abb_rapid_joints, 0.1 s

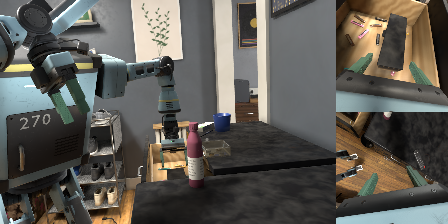R joints 116 33 -67 124 -94 98 0, 428 -85 1106, 32 18 -93, 95 -5 32, 80. L joints 6 103 -70 104 -131 -43 1, 198 494 760, 51 -52 -69, -71 -71 1, 102. Torso joints 435. Camera 954 -360 1178, -67 73 -15, 75 66 -7
T_ROB_R: MoveAbsJ [115.8,33.4,-67.2,123.6,-94.2,98.3,-0.4], vmax, fine, tool0;
T_ROB_R: g_MoveTo 79.6;
T_ROB_L: MoveAbsJ [6.3,103.1,-70.0,104.4,-131.1,-43.4,0.7], vmax, fine, tool0;
T_ROB_L: g_MoveTo 101.7;
Set_torso [434.8];

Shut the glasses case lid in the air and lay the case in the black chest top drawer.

T_ROB_R: MoveAbsJ [115.6,33.4,-67.3,123.7,-94.3,98.2,-0.3], vmax, fine, tool0;
T_ROB_L: MoveAbsJ [8.6,110.3,-73.6,109.8,-130.2,-45.9,1.0], vmax, fine, tool0;
Set_torso [435.6];
